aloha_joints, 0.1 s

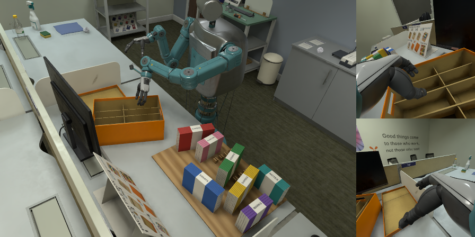R joints 27 6 -1 143 1 -101 61, 495 -222 1062, 56 45 -70, 72 -69 12, 96, tips 15 -12 123, 21 106 124, 4 106 125. L joints 86 11 -86 79 37 -114 150, 603 133 957, 41 3 -91, -11 -99 -7, 50, tips 15 -15 124, 21 -80 125, 4 -80 125. Torso joints 295. Base. Camera 995 1278 1862, -38 -66 -65, -89 45 7
[1.494, 0.198, -1.506, 1.372, 0.645, -1.985, 2.612, 0.52, 0.015, -0.015, 0.124, 0.021, -0.080, 0.125, 0.004, -0.080, 0.125, 0.467, 0.111, -0.018, 2.501, 0.020, -1.766, 1.060, 1.00, 0.015, -0.012, 0.123, 0.021, 0.106, 0.124, 0.004, 0.106, 0.125, 0.295, 0.000, 0.000, 0.000]

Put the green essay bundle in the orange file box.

[1.554, 0.385, -1.594, 1.605, 0.777, -2.021, 2.759, 0.66, 0.015, -0.008, 0.124, 0.021, -0.087, 0.125, 0.004, -0.087, 0.125, 0.468, 0.111, -0.019, 2.501, 0.018, -1.767, 1.060, 1.00, 0.015, -0.012, 0.123, 0.021, 0.106, 0.124, 0.004, 0.106, 0.125, 0.295, 0.000, 0.000, 0.000]
